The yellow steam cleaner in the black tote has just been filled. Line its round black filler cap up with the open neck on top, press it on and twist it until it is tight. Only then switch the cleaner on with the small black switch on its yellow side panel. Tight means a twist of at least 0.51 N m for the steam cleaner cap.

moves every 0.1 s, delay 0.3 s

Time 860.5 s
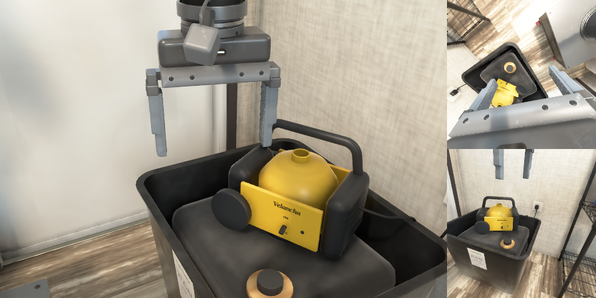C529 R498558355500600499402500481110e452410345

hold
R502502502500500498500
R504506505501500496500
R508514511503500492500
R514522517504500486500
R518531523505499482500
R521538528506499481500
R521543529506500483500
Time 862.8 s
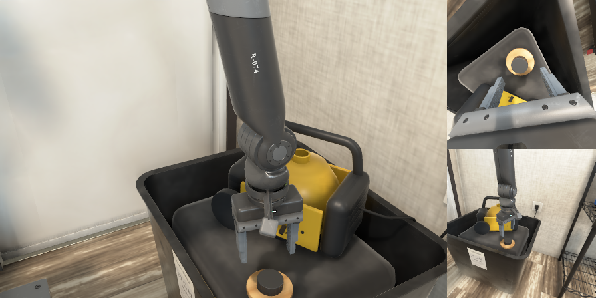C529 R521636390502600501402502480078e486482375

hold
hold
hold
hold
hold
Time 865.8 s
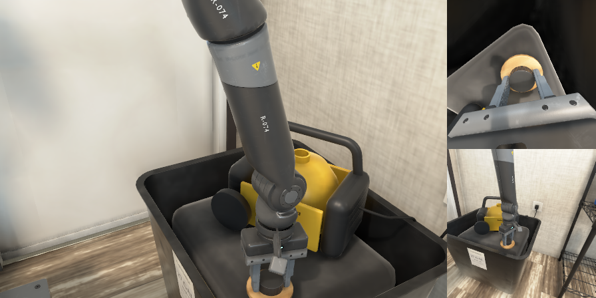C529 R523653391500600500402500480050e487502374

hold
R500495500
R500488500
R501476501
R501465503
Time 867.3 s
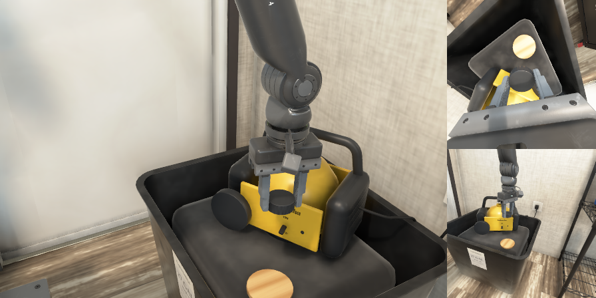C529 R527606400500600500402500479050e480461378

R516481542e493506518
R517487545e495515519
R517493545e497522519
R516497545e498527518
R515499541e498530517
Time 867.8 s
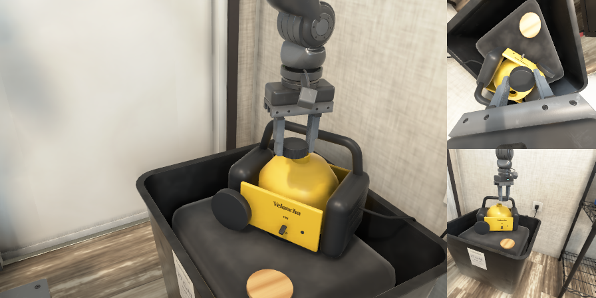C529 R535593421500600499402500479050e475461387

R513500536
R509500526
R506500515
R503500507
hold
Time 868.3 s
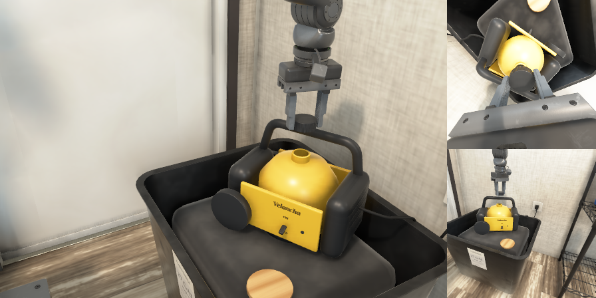C529 R542592442500600499402500479050e474476395

hold
R500499500
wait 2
R500504500
R500509499
R499517499
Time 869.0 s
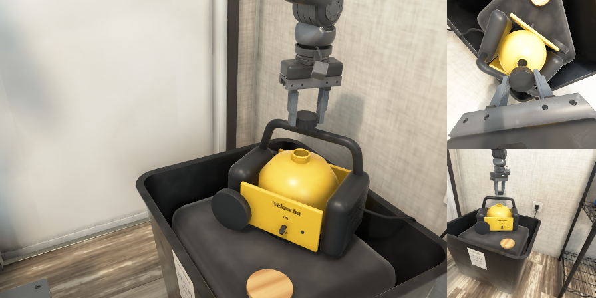C529 R543592443500600500402500479050e474478396

R498524499
R498528499
R500527500
R500522500
R500515500
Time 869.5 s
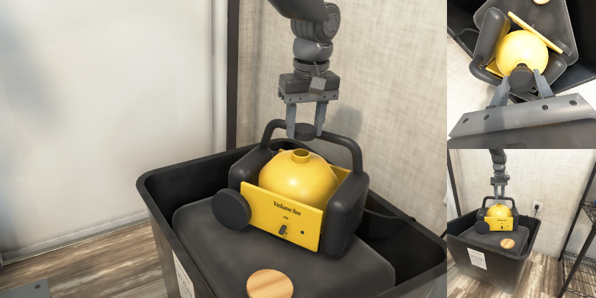C529 R542602443500600499402500479050e475486396

R500511500
R500509500
R500509500
R501507500501502500500
R500504500501511500500
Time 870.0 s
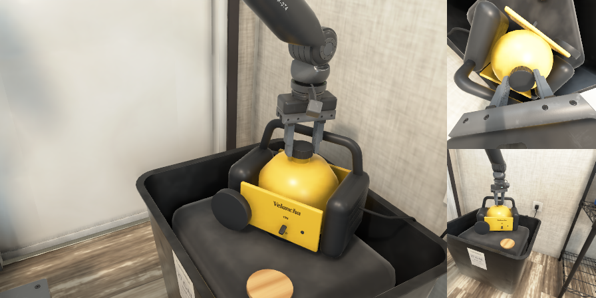C529 R542611443500600499402500479050e475494396

R499501500500523500500
R498500499500538500500
R498500499500549500500
R498500500500554500500
R498500500500555500500
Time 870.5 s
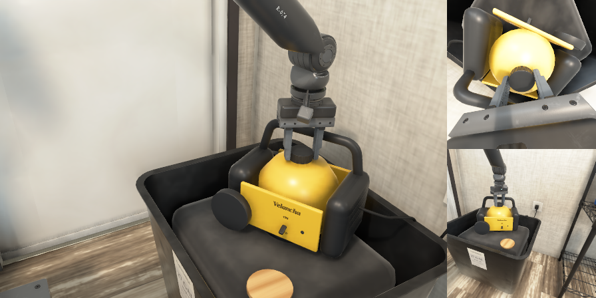C529 R542613443500600500402500522050e474496398

R498500501500555500500
R498500501500553500500
R498500501501543500500
R498500501501531500500
R498500501500517500500
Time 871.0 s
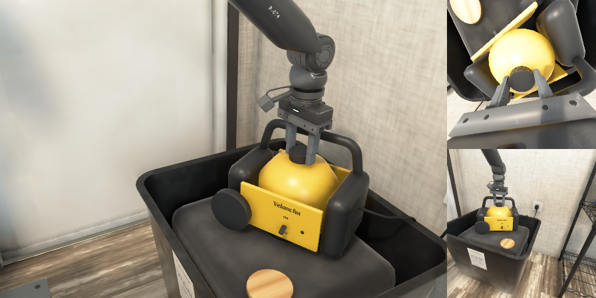C529 R542613443500600500457500590050e471497402

hold
R498500501501501500500
hold
hold
R498500500501500500510
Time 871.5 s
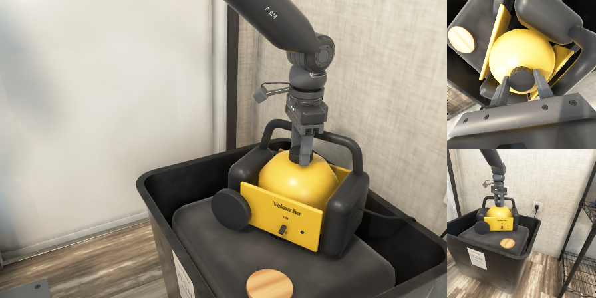C529 R542613444500600499486501599050e470497403

R498500500501500500507
hold
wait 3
R501499501500498500500
R501499500500488500500
R501500499500476500500
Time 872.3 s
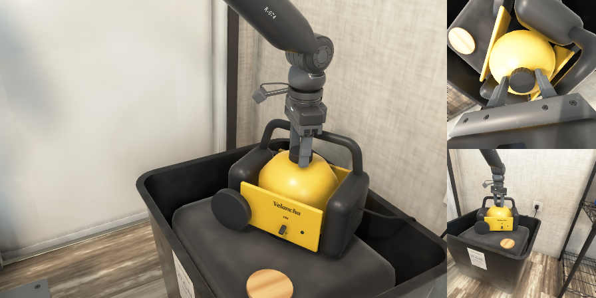C529 R541613444500600500486500599057e470496404

R502499498500463500500
R501500499500452500500e504499495
R501500499500447500500
R501500499499446500500
R502499499500446500500
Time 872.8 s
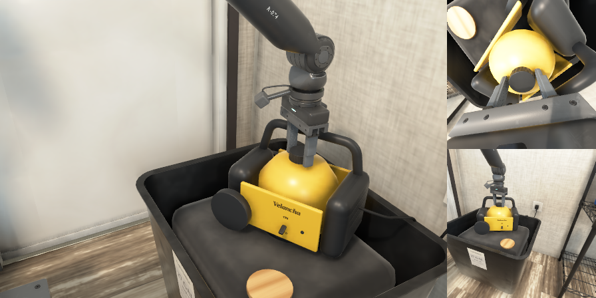C529 R542613443500600500446500584057e472496401

R501500501500448500500
R501500500500458500500
R500500500499470500500
R501500499500484500500
R500500500500494500500
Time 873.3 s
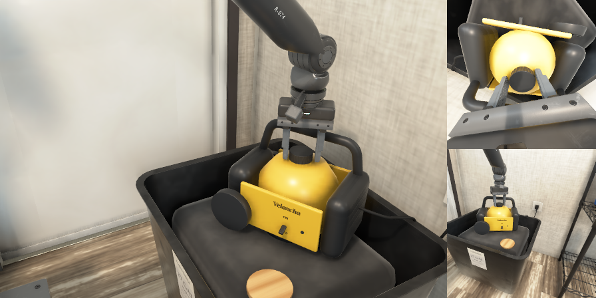C529 R543613443500600500400500495057e475496397

R500499500500499500500
R500499501500501500488
R500500500
R500500500500500500500
hold
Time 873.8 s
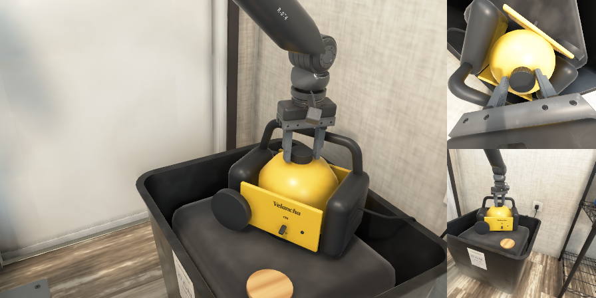C529 R543613443500600500402500480057e475496396

hold
hold
R500500500500502500500
R500500500500511500494
R500500500500523500500
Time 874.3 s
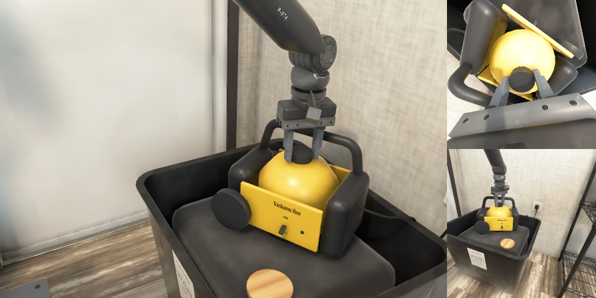C529 R543613443500600500402500480050e475497396

R499500500500538500500
R499500500500549499500
R499500501500553500500
R499500501500553500500
R499501501500554499500
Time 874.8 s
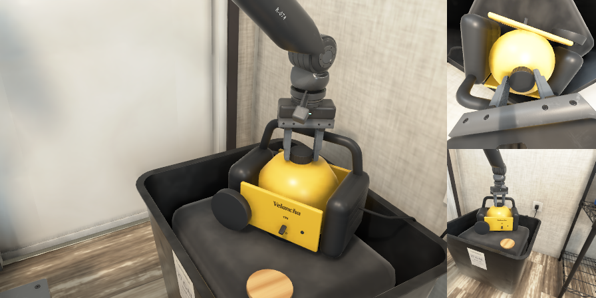C529 R542613443500600500403500523050e474496399

R500501501500552499500
R500501501500543500500
R500500501500531499510
R500500501500517499506
hold
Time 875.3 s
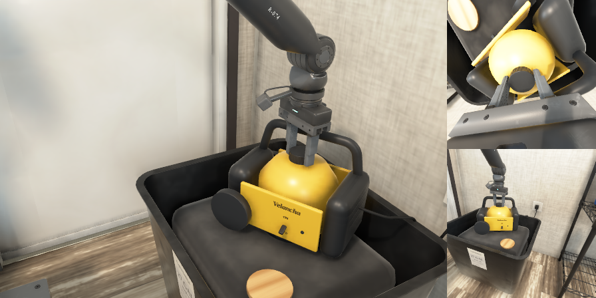C529 R542614443499600500465500594050e471498403

hold
hold
hold
R500500499500498500500
R500500499500488500500
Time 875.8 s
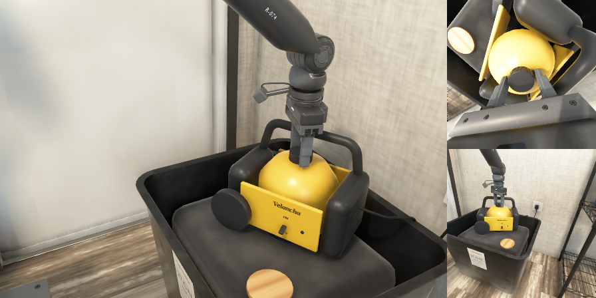C529 R542614444500600500486500599056e470498403

R500500499500476500500
R501500499500463500500e503499497
R501499499500452500500
R501499499500447500500
R501499499500446500500
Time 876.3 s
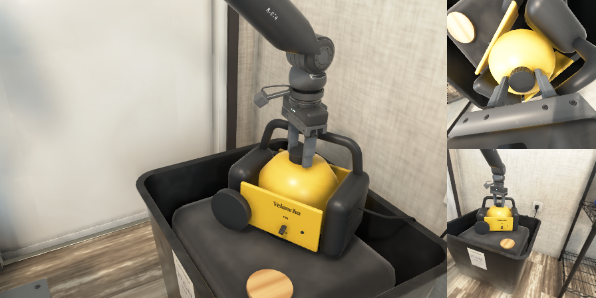C529 R542614443500600500454500589056e471497402

R501500500499446500500
R501500500499448500500
R501500499500458500500
R501499500500470500500
R501499500500484500500
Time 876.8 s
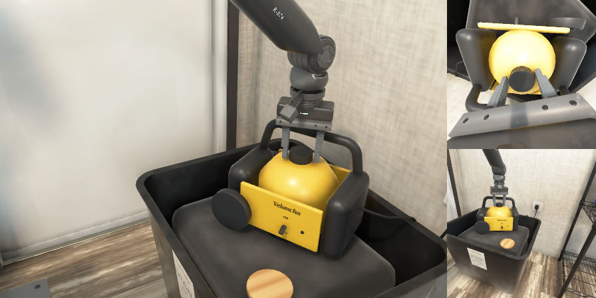C529 R543614443500600500400500509056e474497398

hold
R500500500500499500500
R500500500500500500488
hold
hold
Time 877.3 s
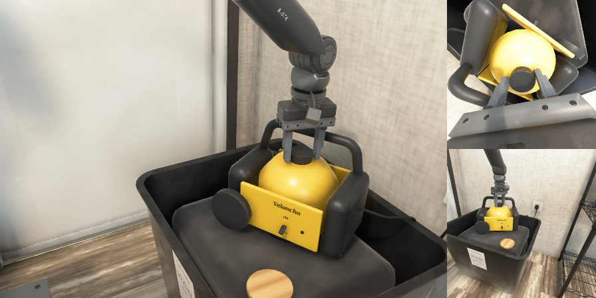C529 R543614443500600500402500480056e475497396

hold
hold
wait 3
R500499500500502500500
R500500500500511500500
R500500500500523500500
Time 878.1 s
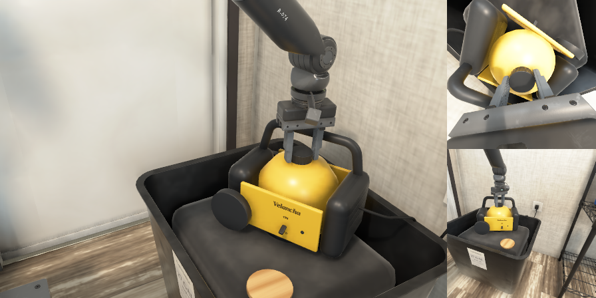C529 R543614443500600500402500481050e475497396

R499500500500537500500
R499500500500549500500
R499500501500554500500
R499500501500553500500
R500500501500546500500
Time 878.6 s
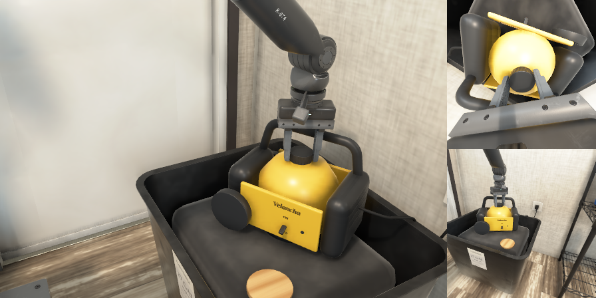C529 R542614443500600500403500523050e474497398

R500500501500539499500
R500500501500533499500
R500500501500530500500e494502507
R500500500500526500500
R499500500500521500500
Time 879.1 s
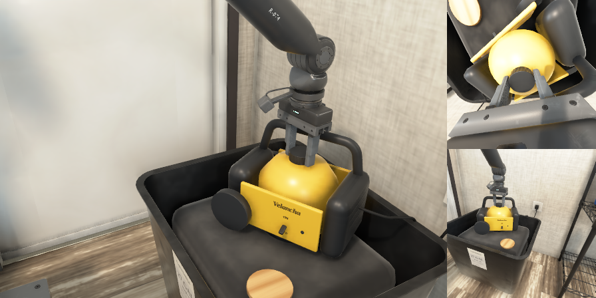C529 R542614443500600500453500588050e471498402

R499500500500514500500
hold
hold
R500500500500504500510
R500500500500504500507
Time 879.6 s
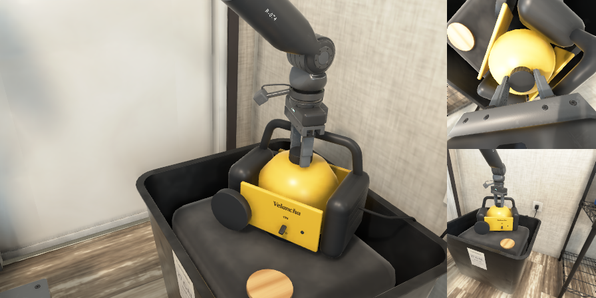C529 R542614444500600500482500598050e470498404

hold
hold
hold
hold
R500499500
R500495500
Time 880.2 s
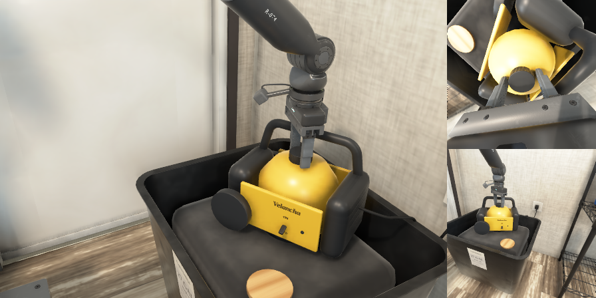C529 R542614444500600500485500599057e470498404

R500489500
R499480498501498499500
R497475495502495499500
R495481489502491498500
R493491484503488497497
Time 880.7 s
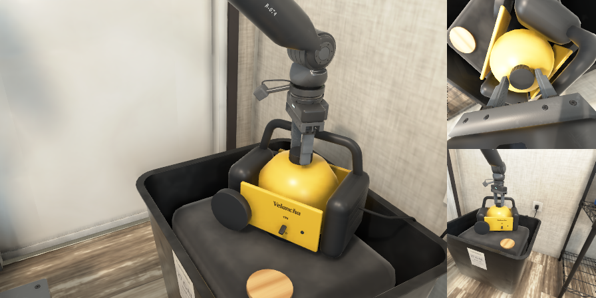C529 R542610443500600500485500599057e469493404

R492497482504486497500
R492499481504485496500
R492501482503484496500
R492501482503485496494
R492501482503485495500
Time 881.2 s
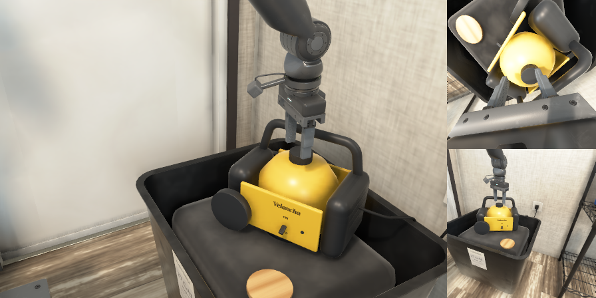C529 R538604434506599508460495591054e471475400

R491502481503485495497
R491505482504486495500
R492507482504486494497
R492510482504487494500
R492513483504487494495
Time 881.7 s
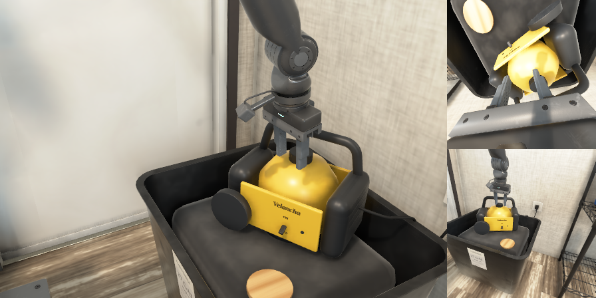C529 R534606426511598516438495578047e476466388

R493519483504488493500
R493525485505489492495
R493532488506492492500
R496537491507495493495
R497538495507498495500
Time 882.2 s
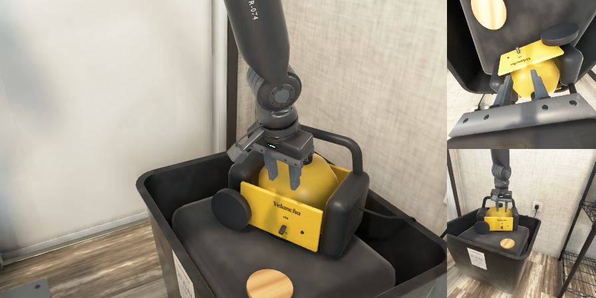C529 R530615417519594527421499561034e486469370

R498534497506499496500
R499524499504500497500
R500515499
R500507499501500499500
hold
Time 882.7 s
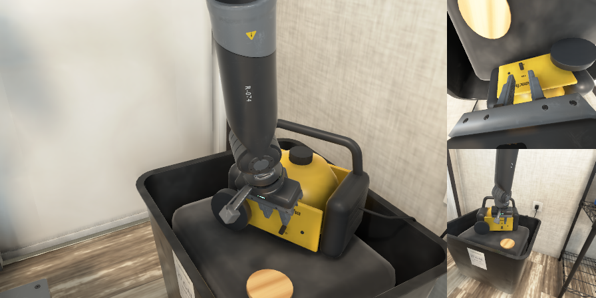C529 R528633414526589538418500557029e492489355

hold
hold
R501504502500500500497
R502508503500500500496
R503513505
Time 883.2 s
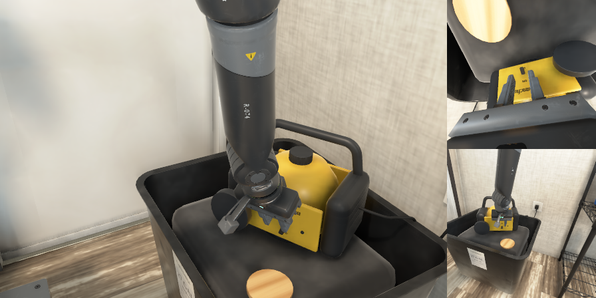C529 R528635414527588538418500557029e493491353

R505516506
R505518507
R505516506
R504512505
R503508504
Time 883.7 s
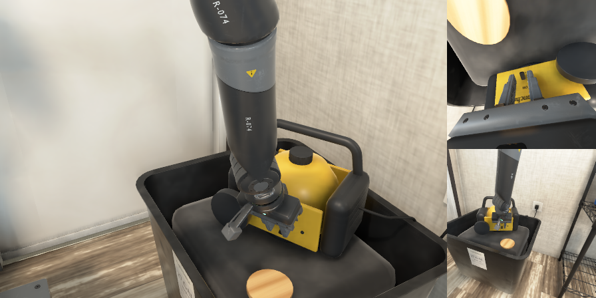C529 R530642417527588538418500557025e492499356

R501504503500500500497
R501501501500500500497
R500500500500500500497
R500500499500500500487
hold
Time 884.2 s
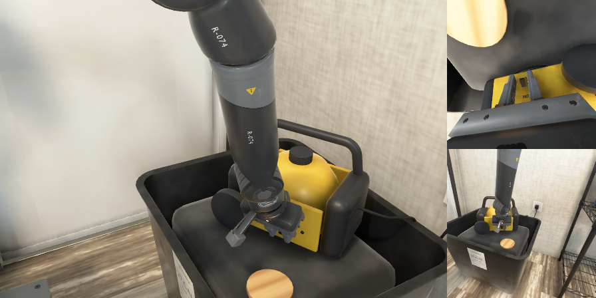C529 R532646418527588538418500557023e491504358

R500499500
hold
hold
R500497499
R500494499
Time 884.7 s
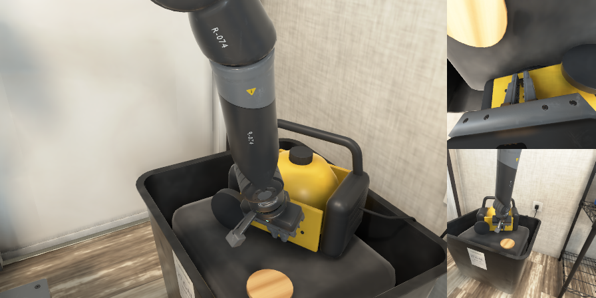C529 R531646418527588538418500557011e492504357

R500492499
R500492500
R501492500
R501493501
R501495501
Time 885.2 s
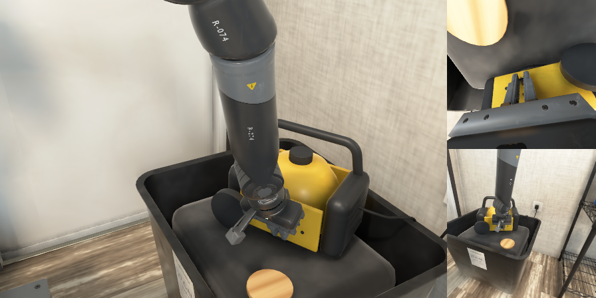C529 R531644418526589538418500557011e492502357

hold
hold
R501499500500501500515
hold
hold
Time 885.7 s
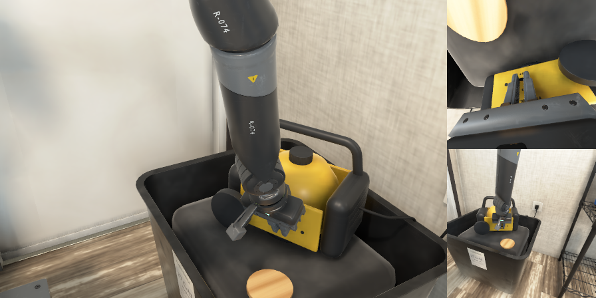C529 R531642418526589538417500557011e492500358

R500499500
hold
hold
hold
R498497498
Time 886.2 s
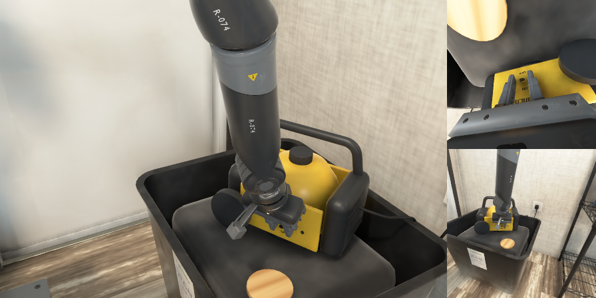C529 R532642418526589538418500557026e492500358

R496493495500500500503
R494486491
R491480487500500500527
R490473484
R488469482499500501540
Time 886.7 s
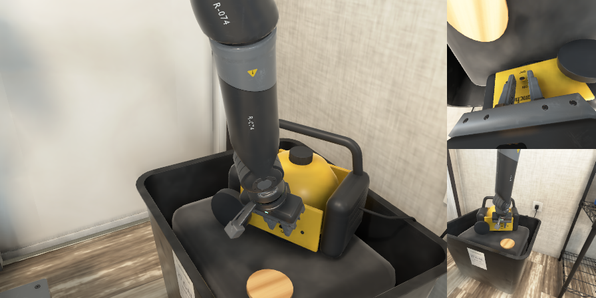C529 R529638416527589538418500557026e492496356

R487466482498500502540e498461488
R488466482498500502540
R489469484498499501540
R491474487498499501540
R493483491499500501535
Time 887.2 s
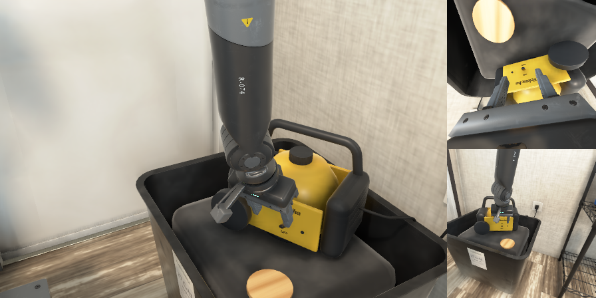C529 R524622407525590536418500557067e492477349

R496490494
R498495498
hold
R500500500
hold
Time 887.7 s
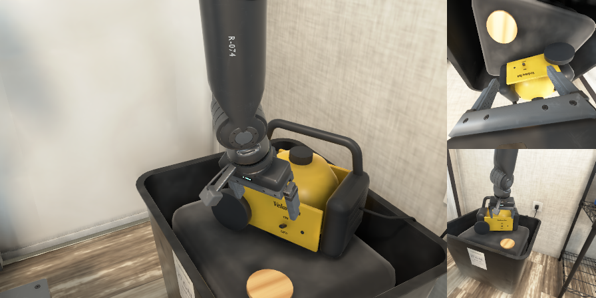C529 R520613402525590535418500557110e490467347

hold
hold
hold
hold
hold
